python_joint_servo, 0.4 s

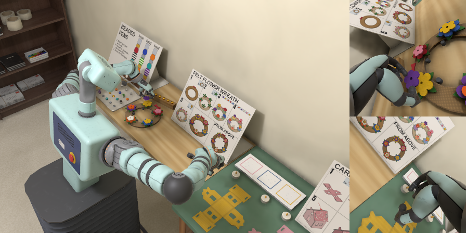R joints 76 118 -83 133 75 -38 57, 423 -385 112, 1 0 -100, 99 10 1, 21, tips 13 16 91, 14 63 91, 5 37 62. L joints 44 65 -28 98 112 -74 -12, 536 257 54, 1 -3 -100, -49 87 -4, 16, tips 14 -18 90, 14 -57 91, 5 -37 59. Torso joints 174. Base. Camera -312 -992 1253, 48 57 -66, 77 -64 0
right.servo_j([1.326, 2.059, -1.451, 2.325, 1.305, -0.663, 1.002])
right.gripper.move(0.021)
right.move_thumb(0.013, 0.016, 0.091)
right.move_index(0.014, 0.063, 0.091)
right.move_middle(0.005, 0.037, 0.062)
left.servo_j([0.774, 1.129, -0.484, 1.711, 1.946, -1.289, -0.204])
left.gripper.move(0.016)
left.move_thumb(0.014, -0.018, 0.090)
left.move_index(0.014, -0.057, 0.091)
left.move_middle(0.005, -0.037, 0.059)
torso.move(0.174)
base.move(0.000, 0.000, 0.000)

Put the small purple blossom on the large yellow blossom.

right.move_index(0.014, 0.063, 0.092)
left.servo_j([0.748, 1.091, -0.492, 1.691, 1.894, -1.253, -0.242])
left.gripper.move(0.015)
left.move_thumb(0.014, -0.019, 0.090)
left.move_index(0.014, -0.056, 0.091)
left.move_middle(0.005, -0.036, 0.060)
